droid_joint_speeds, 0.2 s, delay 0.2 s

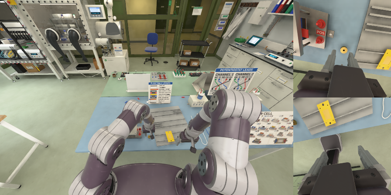R joints 18 4 36 126 1 12 -19, 288 -263 186, 1 0 -100, 0 -100 0, 94. L joints -31 46 31 81 0 21 35, 414 -23 61, 1 0 -100, 7 -100 0, 38. Torso joints 838. Base. Camera 25 -3 868, 72 -1 -69, -1 -100 0

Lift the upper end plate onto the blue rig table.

[0.00, 0.00, 0.00, 0.00, 0.00, 0.00, -0.01, 0.00, 0.40, -0.36, 0.00, 0.27, 0.02, 0.09, 0.84, 0.56, 0.000, 0.000, 0.000, 0.00]
